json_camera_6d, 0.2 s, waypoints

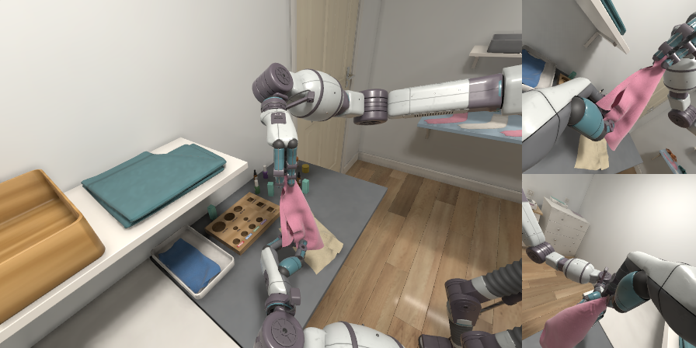R 63 13 588, 9 95 30, -6 30 -95, 0, tips 17 49 153, 30 58 154, 5 63 155. L 105 187 658, 70 -32 64, 71 36 -60, 0, tips 22 -52 151, 29 -69 153, 6 -68 153. Base. Camera 755, -9 -82 -57
{"right": {"position": [0.063, 0.013, 0.588], "rotation": [0.994, -0.063, -0.085, -0.062, 0.304, -0.951], "gripper": 0.000, "thumb": [0.017, 0.049, 0.153], "index": [0.030, 0.058, 0.154], "middle": [0.005, 0.063, 0.155]}, "left": {"position": [0.105, 0.187, 0.658], "rotation": [0.038, -0.878, -0.477, 0.714, 0.357, -0.602], "gripper": 0.000, "thumb": [0.022, -0.052, 0.151], "index": [0.029, -0.069, 0.153], "middle": [0.006, -0.068, 0.153]}, "base": [0.000, 0.000, 0.000]}

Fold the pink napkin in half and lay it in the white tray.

{"right": {"position": [0.056, 0.011, 0.592], "rotation": [0.983, 0.007, -0.183, -0.177, 0.283, -0.943], "gripper": 0.000, "thumb": [0.023, 0.068, 0.148], "index": [0.029, 0.049, 0.149], "middle": [0.006, 0.055, 0.152]}, "left": {"position": [0.104, 0.185, 0.650], "rotation": [0.081, -0.896, -0.437, 0.776, 0.332, -0.537], "gripper": 0.000, "thumb": [0.023, -0.060, 0.148], "index": [0.029, -0.061, 0.150], "middle": [0.006, -0.068, 0.153]}, "base": [0.000, 0.000, 0.000]}
